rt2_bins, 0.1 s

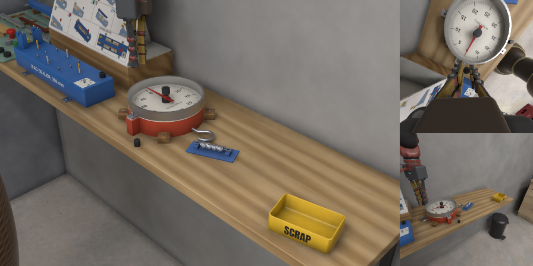R 681 10 144, 0 -1 -100, -93 -37 1, 14. Camera -236 -845 723, 68 48 -55, 58 -82 0

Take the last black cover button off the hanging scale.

0 116 140 121 127 127 112 254
